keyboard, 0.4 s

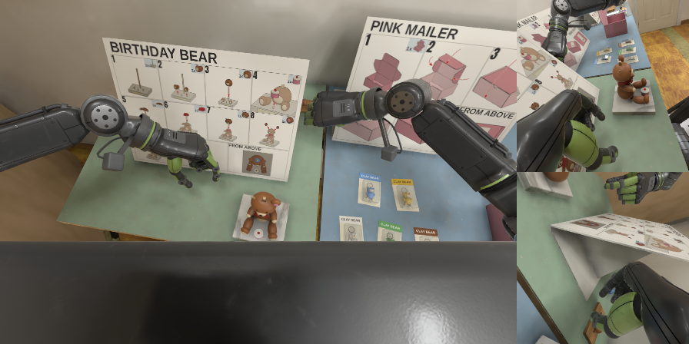R 150 533 381, -13 87 48, -99 -9 -10, 14, tips 15 26 124, 15 67 125, 7 43 74, -10 41 66, -22 39 59. L -127 513 210, 15 94 -32, -97 7 -24, 28, tips 15 -17 124, 15 -77 125, 6 -44 75, -10 -40 66, -21 -39 60. Base. Head 0 66. Camera 613, 0 91 41, 100 0 0

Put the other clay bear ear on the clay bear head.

R> a7 f26 w67 i3 e17 l4 L> x1
